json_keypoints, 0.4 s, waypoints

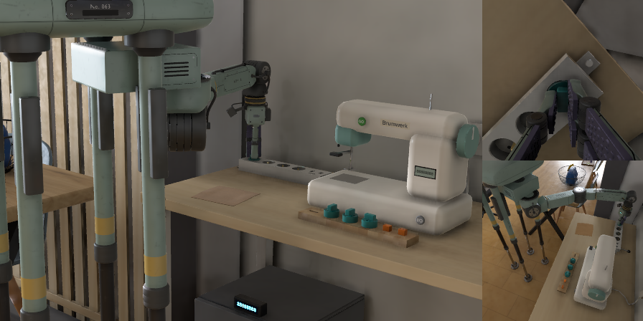R 718 496 57, 0 1 -100, 43 90 1, 11. Base. Camera -487 -1468 589, 49 84 -24, 86 -51 1
{"arm": {"points": [717.7, 494.9, 177.1, 711.1, 481.8, 57.0, 724.5, 509.7, 57.2]}, "base": [0.0, 0.0, 0.000]}

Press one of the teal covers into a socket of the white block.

{"arm": {"points": [717.6, 494.9, 179.1, 708.5, 474.1, 59.0, 728.4, 515.6, 59.1]}}
